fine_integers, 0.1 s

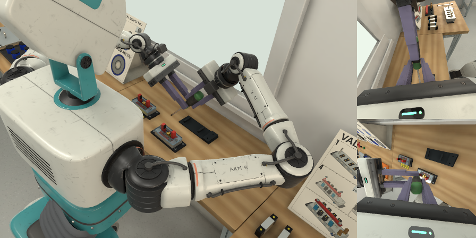R 459 -49 214, -1 59 -80, 0 -80 -59, 29. L 459 -27 192, 10 -76 -64, -99 -8 -7, 27. Base. Camera -213 -504 844, 60 45 -66, 64 -77 6
45937,-4913,21399,-25045,-39,84,2854,45944,-2730,19228,17708,-16833,8984,2699,0,0,0

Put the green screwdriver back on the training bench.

45950,-4866,21413,-25031,-3,35,5454,45870,-2777,19244,17688,-16861,8976,48,-6,-3,-1
